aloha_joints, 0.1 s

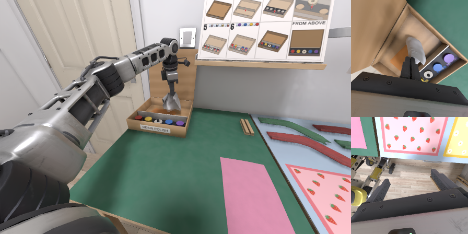R joints 118 78 -91 117 109 -111 5, 330 -341 167, 0 0 -100, 61 -79 0, 110. L joints 103 41 -87 50 84 -96 -37, 595 396 152, 18 7 -98, -69 -71 -18, 2. Torso joints 273. Base. Head 34 32. Camera 114 50 368, 70 47 -53, 56 -83 0
[1.799, 0.722, -1.521, 0.873, 1.472, -1.668, -0.642, 0.02, 2.068, 1.359, -1.580, 2.049, 1.900, -1.938, 0.094, 1.00, 0.273, 0.000, 0.000, 0.000, 0.594, 0.560]

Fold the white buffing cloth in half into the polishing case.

[1.825, 0.687, -1.562, 0.810, 1.518, -1.682, -0.515, 0.02, 2.069, 1.357, -1.580, 2.048, 1.902, -1.939, 0.095, 1.00, 0.273, 0.000, 0.000, 0.000, 0.593, 0.560]
